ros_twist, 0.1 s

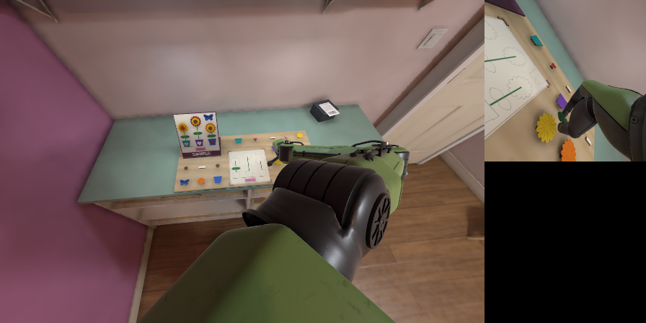R 294 -543 56, -13 -31 -94, 85 -53 5, 5, tips 14 31 124, 16 59 125, 6 43 68, -10 41 60. Base. Head -46 57. Camera 98 -51 756, 37 -39 -84, -72 -69 0

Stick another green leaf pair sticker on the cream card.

twist: {linear: {x: 0.058, y: 0.185, z: -0.001}, angular: {x: 0.47, y: -0.38, z: -0.05}}
gripper: {position: 0.000}
thumb: {thumb_x: 0.000, thumb_y: 0.000, thumb_z: 0.000}
index: {index_x: 0.000, index_y: 0.000, index_z: 0.000}
middle: {middle_x: 0.000, middle_y: 0.000, middle_z: 0.000}
ring: {ring_x: 0.000, ring_y: 0.000, ring_z: 0.000}
cmd_vel: {linear: {x: 0.000, y: 0.000}, angular: {z: 0.00}}
head: {pan: 0.00, tilt: 0.00}
